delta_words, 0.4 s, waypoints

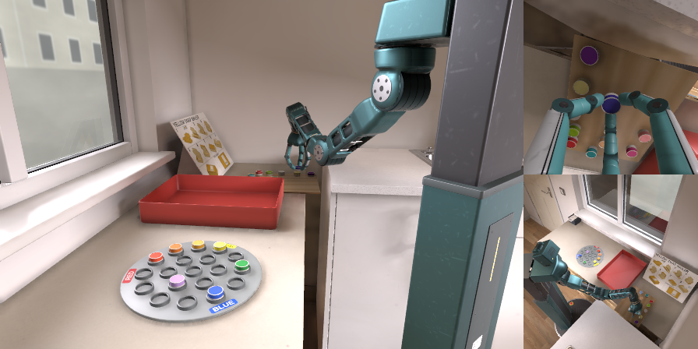R 154 351 1356, 0 100 1, -33 1 -95, 25, tips 0 -20 152, 19 11 152, -17 10 152. Base. Camera 1239, 0 27 96, 100 1 0

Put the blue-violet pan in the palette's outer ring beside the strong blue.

R left 96 up 46 near 105 ccw 15 close 15t500511496i487492493m513492493 B500500500
